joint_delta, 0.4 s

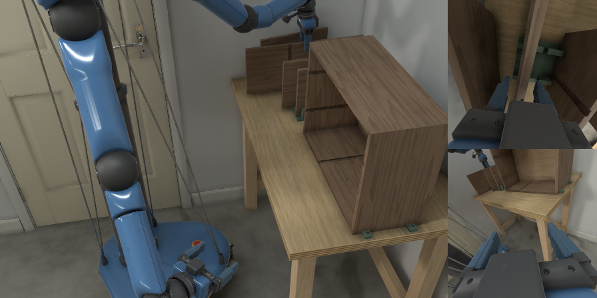R joints 42 31 29 59 -109 -125, 467 -317 138, 14 96 -26, 98 -17 -9, 94. L joints 67 39 60 1 -97 -30, 317 750 208, 4 3 -100, 59 -81 0, 48. Torso joints 795. Base. Camera 872 -965 1104, -38 68 -63, 89 46 -5

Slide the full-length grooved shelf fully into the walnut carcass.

R500501499500500499500 L495526360485591503483 B500500500
